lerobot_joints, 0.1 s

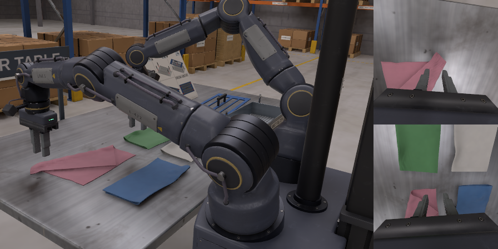R joints -8 48 14 79 -33 65 -60, 544 -85 107, 0 0 -100, -100 -9 0, 35. L joints -3 73 4 29 -25 81 -80, 690 172 62, 0 0 -100, 100 2 0, 30. Torso joints 540. Base. Camera -159 743 491, 50 -80 -33, -84 -54 5
{"right_j1.pos": -7.6, "right_j2.pos": 48.3, "right_j3.pos": 14.3, "right_j4.pos": 78.5, "right_j5.pos": -33.2, "right_j6.pos": 65.0, "right_j7.pos": -60.1, "right_grip.pos": 32, "left_j1.pos": -2.9, "left_j2.pos": 73.3, "left_j3.pos": 4.4, "left_j4.pos": 28.6, "left_j5.pos": -24.6, "left_j6.pos": 80.7, "left_j7.pos": -80.2, "left_grip.pos": 27, "t1.pos": 540.3, "forward.pos": 0.0, "left.pos": 0.0, "turn_left.pos": 0.0}

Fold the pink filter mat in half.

{"right_j1.pos": -7.6, "right_j2.pos": 48.3, "right_j3.pos": 14.3, "right_j4.pos": 78.5, "right_j5.pos": -33.2, "right_j6.pos": 65.0, "right_j7.pos": -60.1, "right_grip.pos": 32, "left_j1.pos": -2.9, "left_j2.pos": 73.3, "left_j3.pos": 4.4, "left_j4.pos": 28.7, "left_j5.pos": -24.6, "left_j6.pos": 80.6, "left_j7.pos": -80.2, "left_grip.pos": 34, "t1.pos": 540.3, "forward.pos": 0.0, "left.pos": -0.1, "turn_left.pos": 0.0}
